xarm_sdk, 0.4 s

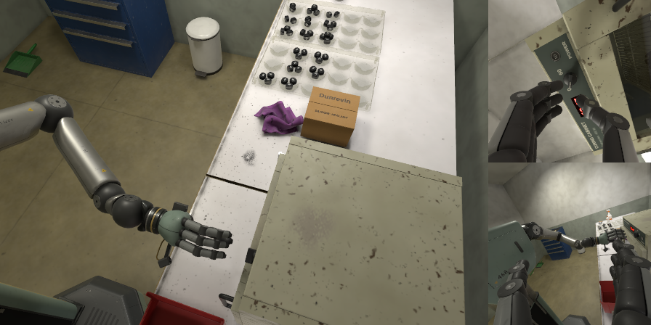R 450 -105 603, -29 95 -7, 93 26 -27, 126, tips 0 -75 145, 23 74 147, 0 74 147, -23 74 147. L 622 363 389, 100 0 -1, 0 50 -87, 20, tips 0 20 145, 23 -19 147, 0 -18 146, -23 -18 147. Camera 745 177 1084, -18 49 -86, 95 31 -2
right.set_servo_cartesian([450.1, -104.9, 602.7, -104.4, -73.6, 30.7])
right.set_gripper_position(850)
right.move_thumb(0.0, -75.3, 145.1)
right.move_index(23.0, 73.6, 146.7)
right.move_middle(0.0, 73.6, 146.7)
right.move_ring(-23.0, 73.6, 146.7)
left.set_servo_cartesian([621.5, 363.2, 389.0, -90.5, 30.1, -90.5])
left.set_gripper_position(137)
left.move_thumb(0.0, 19.6, 144.5)
left.move_index(23.0, -18.7, 146.5)
left.move_middle(0.0, -18.4, 146.3)
left.move_ring(-23.0, -18.3, 146.7)

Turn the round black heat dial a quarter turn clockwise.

right.set_servo_cartesian([450.5, -104.9, 602.6, -104.4, -73.7, 30.7])
left.set_servo_cartesian([657.9, 362.7, 391.5, -90.5, 30.8, -90.5])
left.set_gripper_position(142)
left.move_thumb(0.0, 20.5, 144.3)
left.move_index(23.0, -19.2, 146.4)
left.move_middle(0.0, -18.7, 146.4)
left.move_ring(-23.0, -18.6, 146.3)
